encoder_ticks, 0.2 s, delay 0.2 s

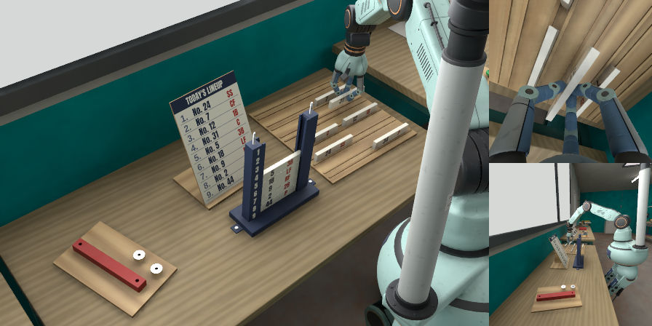R joints 28 54 73 5 47 -31, 524 -296 61, 0 0 -100, 100 -1 0, 7, tips 0 -17 146, 7 6 144, -7 6 144. Torso joints 282. Base. Camera -317 796 1036, 55 -47 -69, -62 -78 3
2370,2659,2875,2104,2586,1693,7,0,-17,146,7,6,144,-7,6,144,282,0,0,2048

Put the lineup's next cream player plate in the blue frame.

2320,2512,3043,2096,2564,1746,0,0,-4,140,4,-4,140,-4,-4,140,282,0,0,2048
